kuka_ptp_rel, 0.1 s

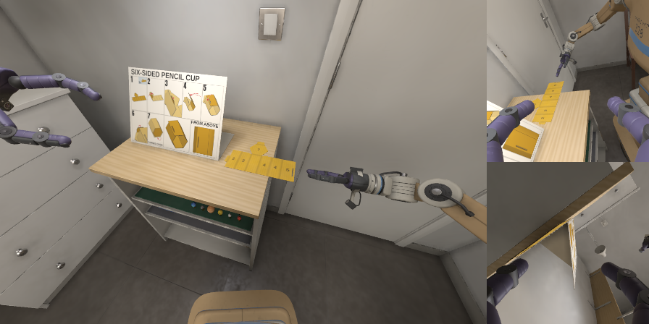R joints 29 56 -31 87 -39 42 -12, 461 -238 48, 36 93 -10, -71 35 61, 83, tips 0 -53 147, 0 46 147. L joints 110 69 -70 90 -74 63 127, 379 269 311, 3 -93 -37, -94 9 -32, 83, tips 0 53 146, 0 -46 147. Torso joints 371. Camera 118 -3 443, 72 -2 -70, -3 -100 0

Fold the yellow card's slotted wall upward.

R: PTP_REL {A1 -2.07, A2 -1.41, A3 1.78, A4 -0.58, A5 0.32, A6 -0.67, A7 4.53}
R: GRIP(65.9)
R: SET_thumb({thumb_x 0.0, thumb_y 2.6, thumb_z 0.0})
R: SET_index({index_x 0.0, index_y -3.3, index_z 0.0})
L: GRIP(65.8)
L: SET_thumb({thumb_x 0.0, thumb_y -2.6, thumb_z 0.0})
L: SET_index({index_x 0.0, index_y 3.8, index_z 0.0})
